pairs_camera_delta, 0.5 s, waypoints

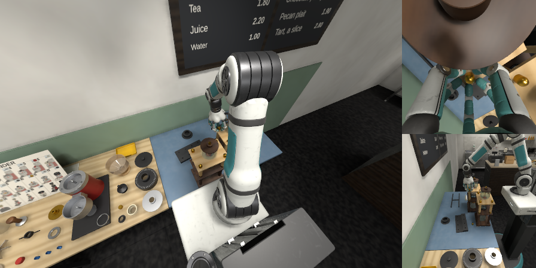R 115 -43 863, 20 63 75, -89 43 -12, 30, tips 0 -23 146, 23 -8 146, 14 19 146, -13 18 145, -22 -7 146. Base. Head -25 52. Camera 972, 0 -62 -79

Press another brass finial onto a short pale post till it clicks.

position x=-18 y=-60 z=-104 rotation rx=+5.0 ry=+8.9 rz=+13.8 grip=+3 thumb thumb_x=+0 thumb_y=+0 thumb_z=+0 index index_x=+0 index_y=+0 index_z=+0 middle middle_x=+0 middle_y=+0 middle_z=+0 ring ring_x=-1 ring_y=+2 ring_z=+1 little little_x=+0 little_y=+0 little_z=+0 | base forward=+0 left=+0 turn_left=+0.0
